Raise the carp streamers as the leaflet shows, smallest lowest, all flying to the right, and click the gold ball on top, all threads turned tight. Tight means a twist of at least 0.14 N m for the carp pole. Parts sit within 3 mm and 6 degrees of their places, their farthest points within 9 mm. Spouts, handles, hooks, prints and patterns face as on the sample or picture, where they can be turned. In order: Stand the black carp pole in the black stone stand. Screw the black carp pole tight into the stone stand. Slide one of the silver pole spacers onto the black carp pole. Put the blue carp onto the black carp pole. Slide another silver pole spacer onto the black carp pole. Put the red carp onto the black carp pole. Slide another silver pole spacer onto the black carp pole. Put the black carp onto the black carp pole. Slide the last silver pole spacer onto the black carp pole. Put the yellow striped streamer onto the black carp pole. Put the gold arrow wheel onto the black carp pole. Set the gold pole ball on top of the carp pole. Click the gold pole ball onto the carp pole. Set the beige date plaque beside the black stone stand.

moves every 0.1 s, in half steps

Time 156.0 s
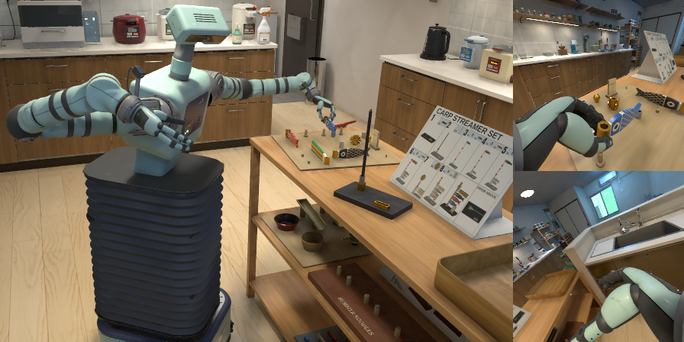C522 R464590535585540535529521406081t513490603i518589604m503590605e359599570 L580655781496573432400500505013t513474604i520449605m505448605e491627789

L534476427498504499500
L539472414498504499500
L539468409500504500500
L537466409e530486487
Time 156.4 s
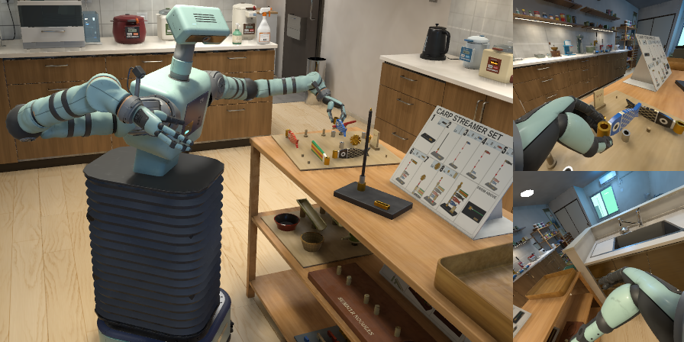C522 R464590535585540535529521406081t513490603i518589604m503590605e359599570 L589650763494573432400499508013t513474604i520449605m505448605e497626786

L534464407
L532460406498496499500
L530456405499494497500
L525454406499492497500
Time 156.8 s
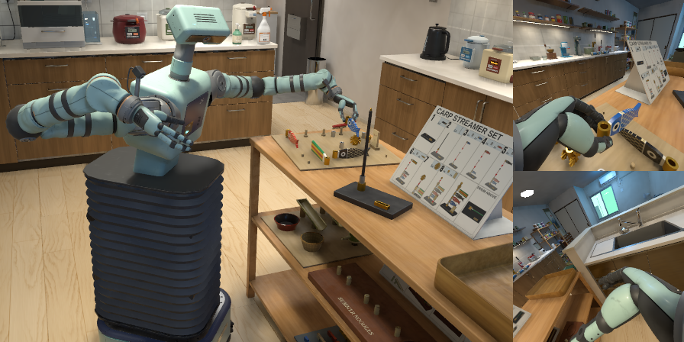C522 R464590535585540535529521406081t513490603i518589604m503590605e359599570 L597642743495573432400500506013t513474604i520449605m505448605e504623783

L522452407498488499500
L517448407498484499500
L510444407499482497500
L503442408499480497500
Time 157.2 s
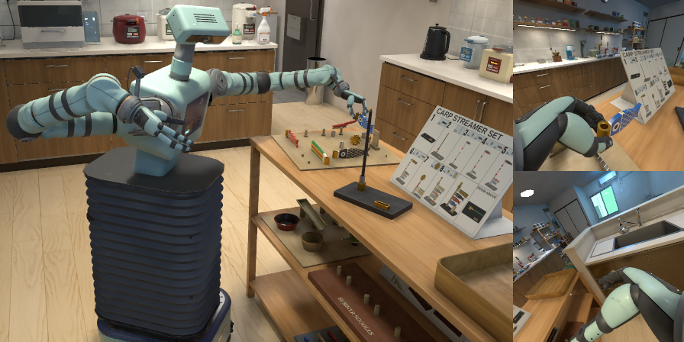C522 R464590535585540535529521406081t513490603i518589604m503590605e359599570 L601632722503573432400500496013t513474604i520449605m505448605e510617779

L499440410499480497500
L495440410498480499500
L490440412498478499500
L485440412497478498500
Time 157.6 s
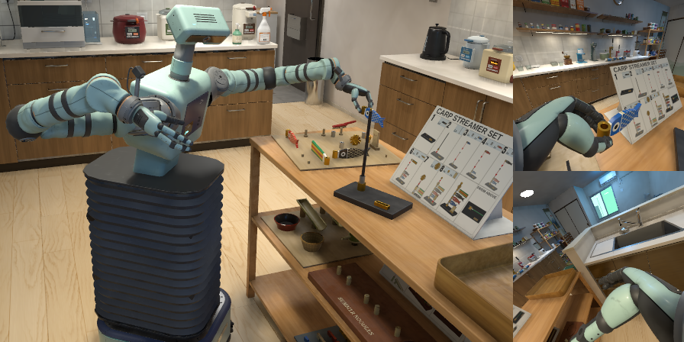C522 R464590535585540535529521406081t513490603i518589604m503590605e359599571 L601621704513573433402501482013t513474604i520449605m505448605e518611773

L482440410497480498500
L479442410497484498500
L478446412497486498500
L477448409495490497500
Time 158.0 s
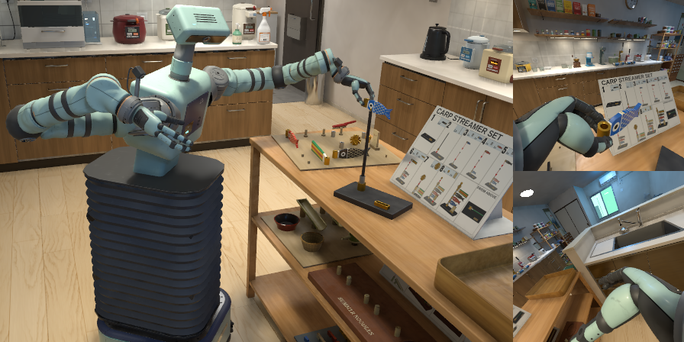C522 R464590535585540535529521406081t513490603i518589604m503590605e359599571 L598607682524571434406502467013t513474604i520449605m505448605e528607761

L475450409495492497500
L477454409495496497500
L478456408496500495500
L481460411496502495500
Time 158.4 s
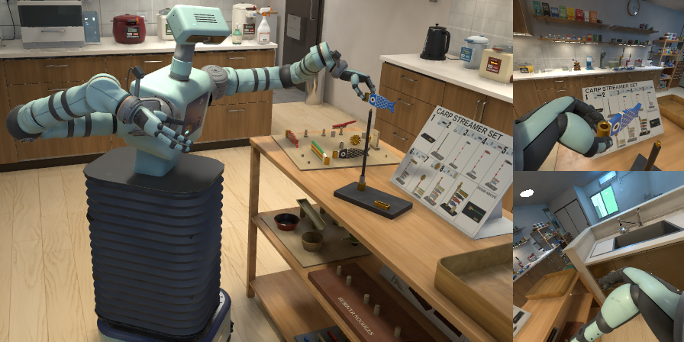C522 R464590534585540535529521406081t513490603i518589604m503590605e359599571 L593597661529569433407503464013t513474604i520449605m505448605e537602745

L483464420495502497500t499486495m500509496
L485474444495502497500
L489484466497504498500
L495490488
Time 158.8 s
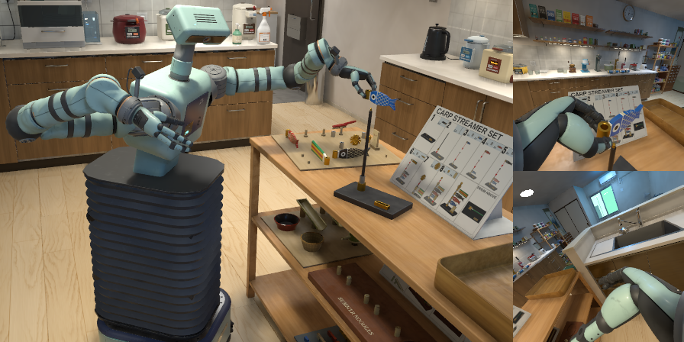C522 R464590534585540535529521407081t513490603i518589604m503590605e359599571 L590592647528567431406504465013t512474604i520449605m505448605e540600733

hold
L498498503
hold
Lt501485496
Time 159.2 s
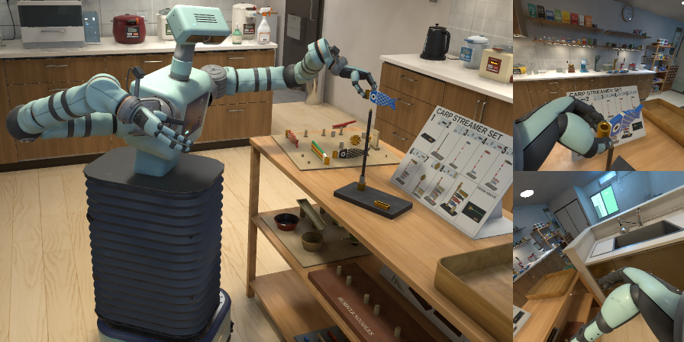C522 R464590534585540535529521406081t513490603i518589604m503590605e359599571 L591592647528566431406504466013t511474604i520449605m505448605e540600733

hold
hold
L497496505
hold
